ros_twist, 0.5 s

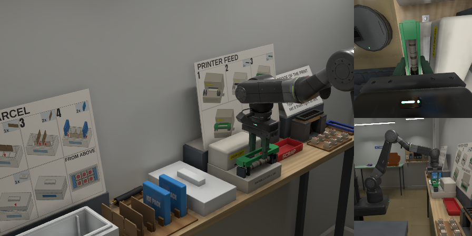R 587 -158 107, 0 0 -100, 99 -12 0, 39. Camera -147 1123 780, 60 -71 -35, -77 -64 -1

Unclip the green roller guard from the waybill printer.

twist: {linear: {x: 0.118, y: -0.015, z: 0.078}, angular: {x: 0.00, y: 0.00, z: 0.00}}
gripper: {position: 0.000}
